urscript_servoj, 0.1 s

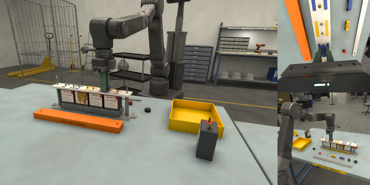R joints -14 39 63 0 78 -100, 633 74 121, 0 0 -100, -92 -40 0, 14. Torso joints 375. Base. Camera 1039 566 321, -75 -58 -33, -62 78 3
servoj([-0.2435, 0.6801, 1.1068, -0.0037, 1.3550, -1.7400])
rq_move(222)
set_torso([0.375])
set_base([0.000, 0.000, 0.0000])

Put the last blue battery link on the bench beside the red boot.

rq_move(255)
